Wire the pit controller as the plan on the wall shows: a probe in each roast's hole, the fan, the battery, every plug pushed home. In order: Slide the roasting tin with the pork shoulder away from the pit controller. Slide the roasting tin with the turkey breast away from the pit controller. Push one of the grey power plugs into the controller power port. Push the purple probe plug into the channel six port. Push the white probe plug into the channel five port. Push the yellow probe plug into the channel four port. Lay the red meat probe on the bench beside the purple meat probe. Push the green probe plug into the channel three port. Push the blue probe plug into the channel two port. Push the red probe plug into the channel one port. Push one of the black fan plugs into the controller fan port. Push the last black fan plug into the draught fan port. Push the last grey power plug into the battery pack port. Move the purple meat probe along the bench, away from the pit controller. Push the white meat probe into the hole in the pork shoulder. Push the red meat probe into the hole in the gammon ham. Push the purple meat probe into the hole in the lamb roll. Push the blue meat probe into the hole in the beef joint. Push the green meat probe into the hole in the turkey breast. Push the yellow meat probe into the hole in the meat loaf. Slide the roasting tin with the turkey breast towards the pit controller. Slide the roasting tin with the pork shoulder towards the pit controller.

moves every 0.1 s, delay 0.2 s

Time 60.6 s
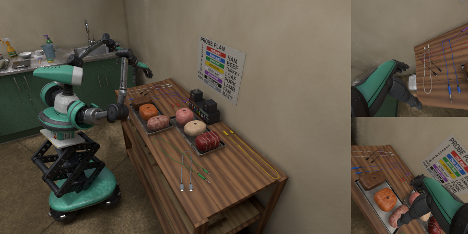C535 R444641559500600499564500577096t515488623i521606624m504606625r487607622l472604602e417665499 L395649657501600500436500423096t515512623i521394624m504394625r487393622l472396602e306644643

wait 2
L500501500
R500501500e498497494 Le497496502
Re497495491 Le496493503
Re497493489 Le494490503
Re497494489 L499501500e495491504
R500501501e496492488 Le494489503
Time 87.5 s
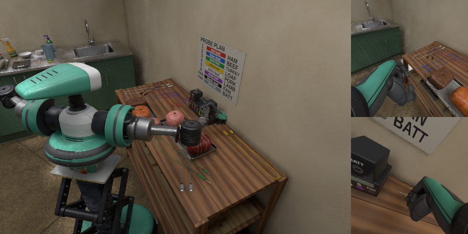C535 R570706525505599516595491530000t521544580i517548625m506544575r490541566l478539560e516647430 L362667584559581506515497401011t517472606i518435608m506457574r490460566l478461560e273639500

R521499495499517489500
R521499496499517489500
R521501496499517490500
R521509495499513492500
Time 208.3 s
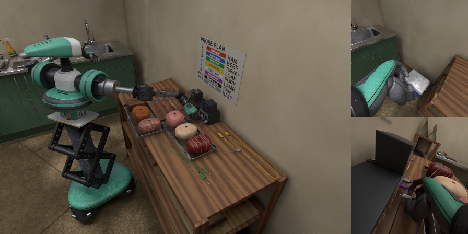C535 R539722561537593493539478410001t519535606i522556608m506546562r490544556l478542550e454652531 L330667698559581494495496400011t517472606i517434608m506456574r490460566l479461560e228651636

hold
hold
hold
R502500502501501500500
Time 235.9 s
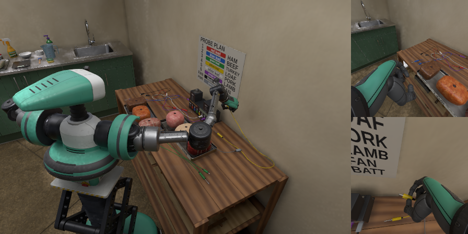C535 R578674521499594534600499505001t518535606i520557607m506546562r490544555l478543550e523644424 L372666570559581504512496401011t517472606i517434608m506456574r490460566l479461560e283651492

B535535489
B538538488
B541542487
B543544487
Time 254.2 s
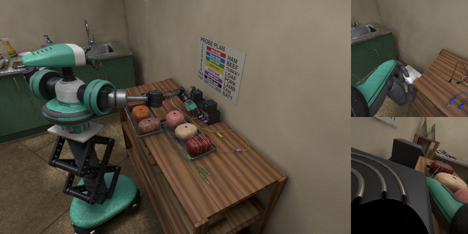C535 R540722572541591496537479410000t512537605i519557609m506546562r490543555l478542550e468660527 L346667662559581494496496400011t517472606i517434608m506456574r490460566l479461560e245651599

hold
Rt507523483
hold
R499499500
R502499501
R505499502
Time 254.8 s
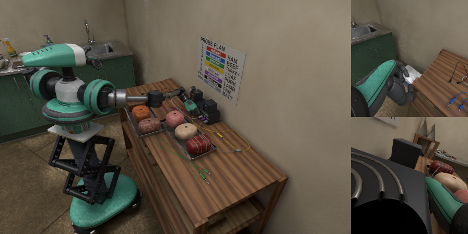C535 R540722572541591496537479410000t513537605i519557609m506546562r490543555l478542550e468660527 L346667662559581494496496400011t517472606i517434608m506456574r490460566l479461560e245651599

R507499503
R509499504
hold
Rt510522485
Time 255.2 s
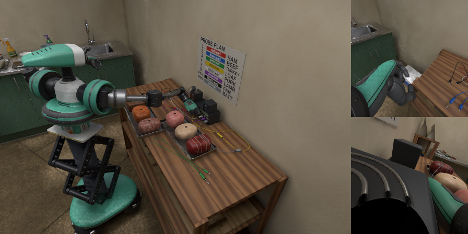C535 R540721572541591495537479410000t511537605i518557609m506546562r490543555l478542550e467660529 L345666662559581494496496400011t517472606i517434608m506456574r490460566l479461560e245651599

R504500501e502495502
R502500500e502495497
R501500500
hold
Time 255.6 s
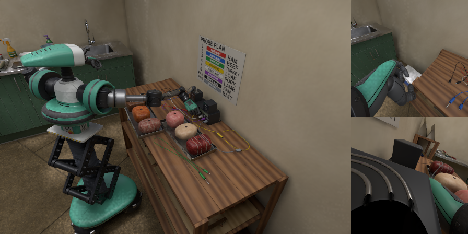C535 R540721572541591495537479410000t511537605i518557609m506546562r490543555l478542550e468659528 L346666662559581494496496400011t517472606i517434608m506456574r490460566l479461560e245651599

hold
hold
R502499501t504512493i502487492
R500498500t499500500i500499500 L499501501
R499493501t500499500i499501500 L490504504500497501500
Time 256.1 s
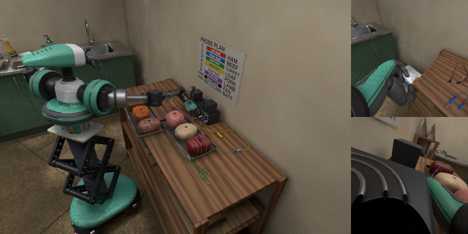C535 R540722572541591495537479410000t512537605i519557609m506546562r490543555l478542550e468659528 L346666662559581494496496400011t517472606i517434608m506456574r490460566l479461560e245651599

R497485501t500499500i497502500 L479508508500493502500
R494472501t500498499i499502499 L466512512499490503500
R490462501t501496500i499504500m500499502r500499502l500499501 L457515514499488503500
R481463506501495501500t503493502i499507499m500499505r500499504l500499503 L452516516499487504500
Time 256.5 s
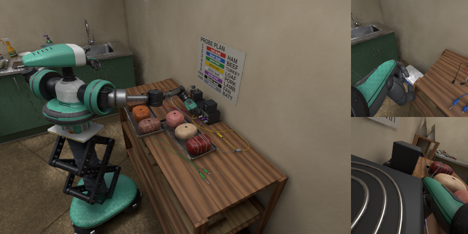C535 R540718572541591496537479410001t512536606i519559609m506546562r490543555l478542550e470657525 L341669664557582498502496400011t517472606i517434608m506456574r490460566l479461560e242651595

R472471512502490502500t504494501m500500506r500498507l501498506 L452517516500486504500
R468480515503485502500i499503499m500500506l501500504 L453517517500486504500
R468484515503482502500t502499500m500500506r500500502l501500502 L454518517499487504500
R468486515503480502500m500499505r500500502l501500502e504490478 L454517517499487504500
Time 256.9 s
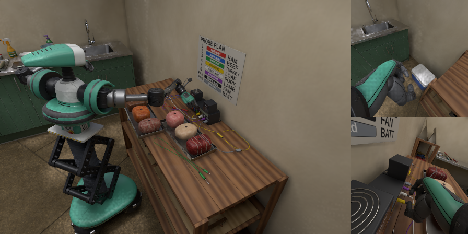C535 R531704576540592501546481413011t515529607i518565608m506545568r490541561l478540555e472652517 L321676671553584507521496402011t517472606i517434608m506456574r490460566l479461560e236648587

R469487516503480503500t501500500l500500502 L454517516500486504500
R469487516503480503500r500500502l500500502 L453517516500486504500
R469486515504480503500m500500501r500500502l500500502 L453517517499486504500
R469487515504479503500 L454517517499486504500
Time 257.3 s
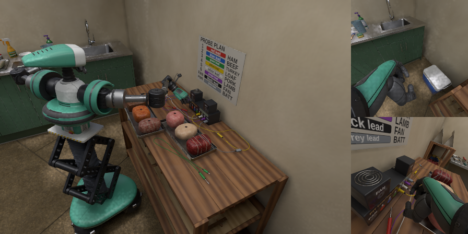C535 R518698582535592516568486428011t517528607i517566608m506544573r490541564l478540557e473649508 L302683678546587516539496408011t517472606i517434608m506456574r490460566l479461560e233647583

R470487515504480503500 L454517517499486505500
R470486516503480503500r500499501 L454517517500486504500
R470486516503480503500l501499501 L456517516500487504500
R470486516504480503500 L464514513500489503500
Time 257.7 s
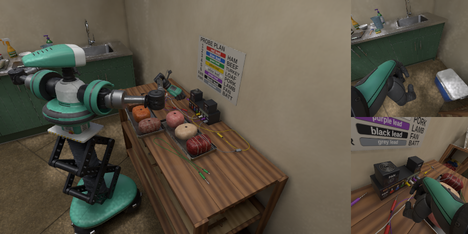C535 R505693589526592530586492450011t517528606i517566608m506544574r490541565l478540559e473648502 L283690686537590523556498417011t517472606i517434608m506456574r490460566l479461560e232647582

R470486515504480503500 L474510509499492503500
R470486515504480502500 L486505505
R470487516504479502500
R470487516504479503500
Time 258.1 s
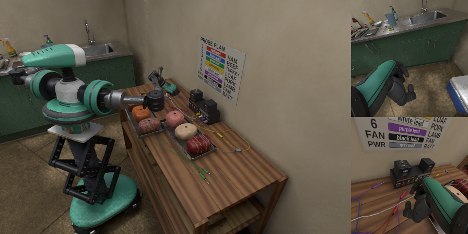C535 R492687596513591539597497476011t517528606i517566608m506544574r490540566l479539560e473647498 L269695691531591527567499425011t517472606i517434608m506456574r490460566l479461560e233648582

R470486516503480503500
R470486516503480503500
R470486517504480503500
R471486517504480503500e500495498
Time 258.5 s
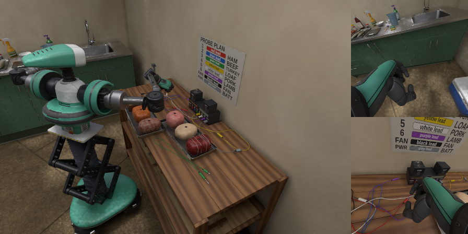C535 R479682603498589545600501504011t517528606i517566608m506544574r490540566l479539560e472646496 L268695691530592527567500426011t517472606i517434608m506456574r490460566l479461560e233648582

R471486517504480502500
R471486516504480502500
R470488516504480503500
R470486517504480503500
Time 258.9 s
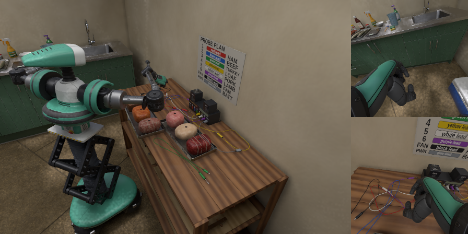C535 R467676610482587547595503532011t517528606i517566608m506544574r490540566l479539560e472645496 L268695691530592527567500426011t517472606i517434608m506456574r490460566l479461560e233647582

R471486518504480503500
R471486518504480503500
R472487516504480502500
R477489514503484502500
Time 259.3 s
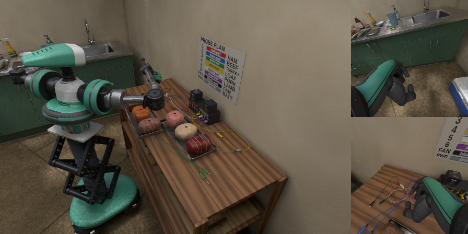C535 R454670617466583543582504557011t517528606i517566608m506544574r490540566l479539560e473644500 L269696691530592527567500426011t517472606i517434608m506456574r490460566l479461560e233647582

R482491510502488502500
R490495506501493501500
R496498502
hold
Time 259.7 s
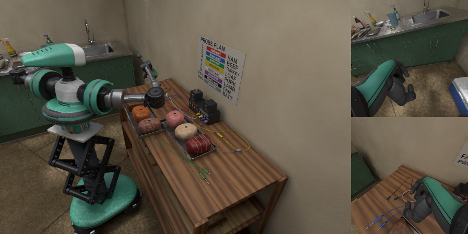C535 R445666622455581538568504573011t517528606i517566608m506544574r490540566l479539560e473644504 L269696691530592527567500426011t517472606i517434608m506456574r490460566l479461560e233647582

hold
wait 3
R501501500
hold
hold
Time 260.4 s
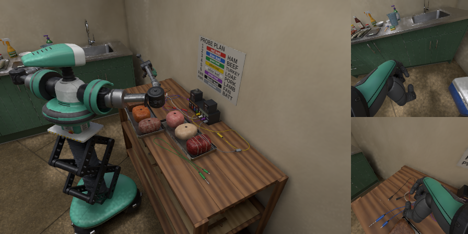C535 R444666622454581537567504574011t517528606i517566608m506544574r490540566l479539560e473644504 L269695691530592527567500426011t517472606i517434608m506456574r490460566l479461560e233647582

hold
B499499495
B497495483
R500499499 B494489465
B490484448
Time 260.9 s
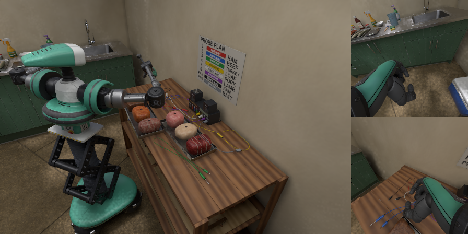C535 R445667621455581538568504573011t517528606i517566608m506544574r490540566l479539560e473645501 L270696691531592526566500425011t517472606i517434608m506456574r490460566l479461560e235647584

B488481437
B487480433
B488480435
B489483444
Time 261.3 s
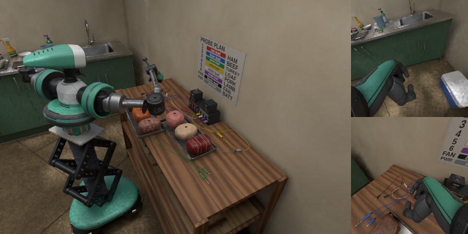C535 R464667598461581544578504562011t517528606i517566608m506544574r490540566l479539560e474644473 L302695694534592522554500416011t517472606i517434608m506456574r490460566l479461560e252647594

B492488459
B496494477
B498496486
B498493479
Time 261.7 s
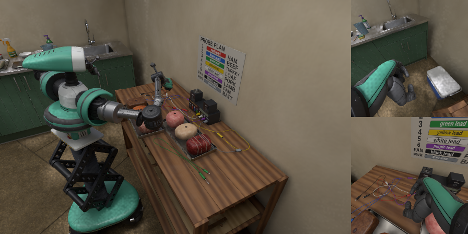C535 R479666574467581550586504551011t517528606i517566608m506544574r490540566l479539560e471645453 L331695692536592517542500409011t517472606i517434608m506456574r490460566l479461560e265647600

B497487462
B496482446
B494479437
B494478433
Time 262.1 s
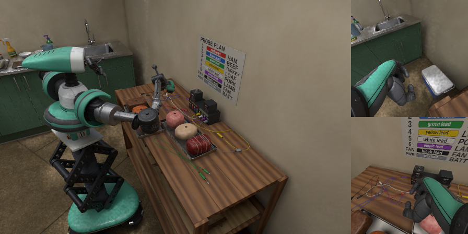C535 R485666562472581551590504544011t517528606i517566608m506544574r490540566l479539560e468645438 L347696691538591513534499406011t517472606i517434608m506456574r490460566l479461560e278647604

B494479436
B495483445
B496487459
B499493477
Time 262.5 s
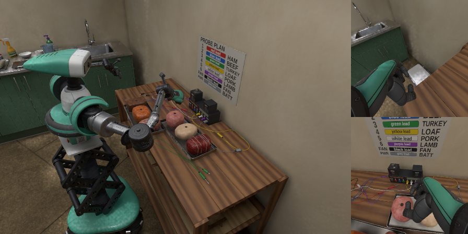C535 R499667528481581556596504527011t517528606i517566608m506544574r490540566l479539560e459645411 L387695680540592507517500401011t517472606i517434608m506456574r490460566l479461560e301647608

B500495486
B501493479
B501486462
B501480446
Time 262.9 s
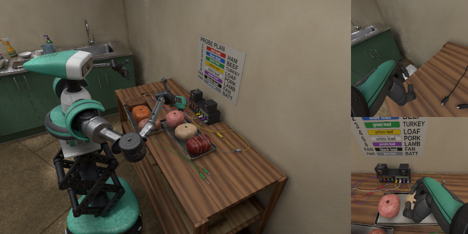C535 R502666516485581557598504520011t517528606i517566608m506544574r490540566l479539560e455645402 L401695675540592504510500401011t517472606i517434608m506456574r490460566l479461560e310647609

B501476437
R502501495501500500500 B501476433
B501477436
B500481445
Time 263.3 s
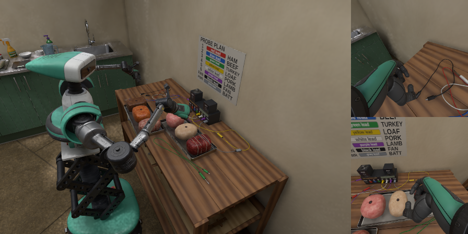C535 R510667487494581559600504505011t517528606i517566608m506544574r490540566l479539560e444645380 L434695660540592498495500400011t517472606i517434608m506456574r490460566l479461560e335647608

B500486461
B500493479
B502495486
B503493478
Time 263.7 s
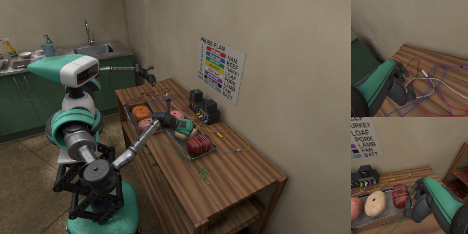C535 R511667460503580559600503491011t517528606i517566608m506544574r490540566l479539560e434645366 L460695642539592492481500402011t517472606i517434608m506456574r490460566l479461560e352647605

B505487460
B507481446
B508478437
B508477434
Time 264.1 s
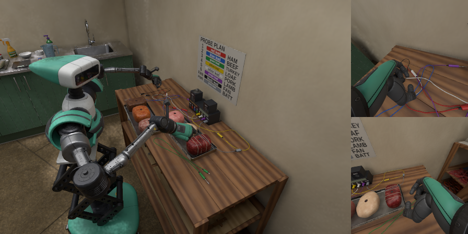C535 R511666447508581558598503483011t517528606i517566608m506544574r490540566l479539560e425645356 L475696632539591488473499404011t517472606i517434608m506456574r490460566l479461560e368647602

B507479438
B506483449
B504489465
R499498503 B502495483
